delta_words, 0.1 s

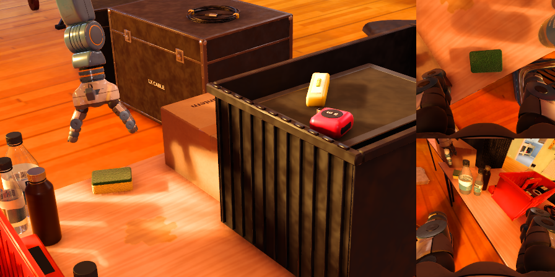R -812 565 1234, 92 37 -11, -4 -18 -98, 115, tips 0 -72 116, 15 70 117, -15 70 117. L -281 657 1437, 12 95 -30, -99 9 -12, 115, tips 0 71 116, 15 -70 118, -15 -70 117. Camera 1437, -2 43 90, 100 5 0

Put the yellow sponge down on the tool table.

done
